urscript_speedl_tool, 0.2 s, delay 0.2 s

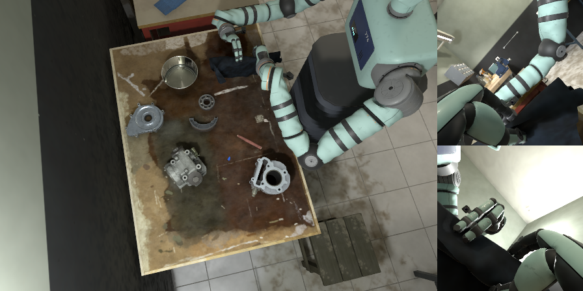R 77 964 588, 20 37 -91, 8 -93 -36, 42, tips 12 11 105, 18 65 105, 4 67 106. L 155 969 601, -8 93 37, 20 38 -91, 9, tips 12 -24 106, 17 -44 106, 1 -46 106. Base. Camera 1145, 1 97 26, 100 -1 0

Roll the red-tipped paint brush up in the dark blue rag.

speedl(in_tool([0.000, 0.000, 0.000, 0.00, 0.00, 0.00]), a=5) # right
rq_move(103) # right
set_thumb([0.000, -0.058, 0.005]) # right
set_index([0.004, 0.040, 0.000]) # right
set_middle([0.000, 0.030, 0.005]) # right
speedl(in_tool([0.000, 0.000, 0.000, 0.00, 0.00, 0.00]), a=5) # left
rq_move(255) # left
set_thumb([0.000, 0.000, 0.000]) # left
set_index([0.000, 0.000, 0.000]) # left
set_middle([0.000, 0.000, 0.000]) # left
set_base([0.000, 0.000, 0.00])
